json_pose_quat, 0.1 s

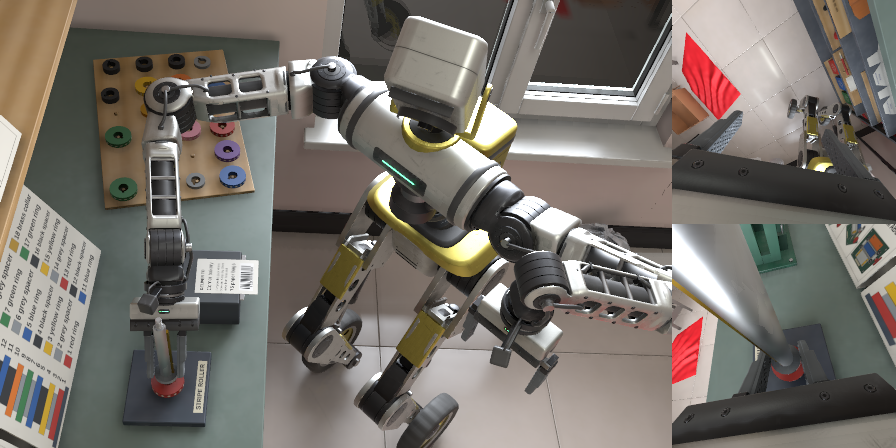R 573 -76 79, 47 52 -71, 74 -67 0, 38. L 260 338 285, 0 0 -100, 0 -100 0, 110. Base. Camera 914 493 1323, -49 -38 -78, -69 71 9
{"right": {"position": [0.573, -0.076, 0.079], "rotation": [0.155, -0.845, -0.375, -0.349], "gripper": 0.038}, "left": {"position": [0.260, 0.338, 0.285], "rotation": [0.000, -1.000, -0.001, 0.000], "gripper": 0.110}, "base": [0.000, 0.000, 0.000]}

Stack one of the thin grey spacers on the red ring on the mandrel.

{"right": {"position": [0.573, -0.077, 0.059], "rotation": [0.154, -0.845, -0.375, -0.349], "gripper": 0.001}}
